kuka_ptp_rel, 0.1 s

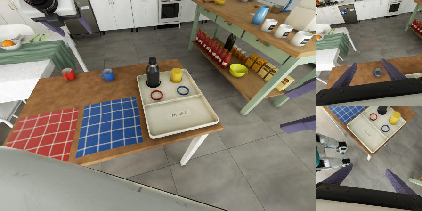R joints 124 71 -105 112 -66 86 -25, 412 -276 226, 12 28 -95, 92 -39 0, 128. L joints 112 71 -94 101 61 -80 59, 585 480 286, 64 34 -69, 48 -88 1, 95. Torso joints 318. Base. Head 14 52. Camera 143 19 480, 60 15 -78, 25 -97 0

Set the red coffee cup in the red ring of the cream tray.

R: GRIP(127.5)
L: PTP_REL {A1 -0.99, A2 2.10, A3 0.21, A4 -1.37, A5 -0.02, A6 1.65, A7 -2.14}
